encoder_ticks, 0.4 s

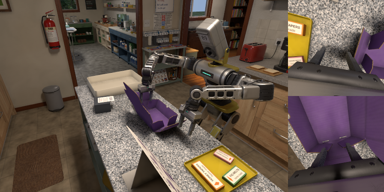R joints 106 23 -105 75 -76 84 -41, 533 -119 930, 4 0 -100, 100 1 4, 62. L joints 117 51 -116 95 -82 75 42, 510 273 941, 21 0 -98, 0 -100 0, 66. Torso joints 332. Base. Camera 1037 826 1529, -41 -78 -47, -89 46 -1
3249,2315,851,2902,1187,3003,1577,62,3380,2625,723,3132,1118,2899,2520,66,332,0,0,2048

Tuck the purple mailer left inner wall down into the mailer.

3239,2312,846,2907,1183,2993,1585,51,3380,2623,723,3130,1119,2899,2519,66,332,0,0,2048
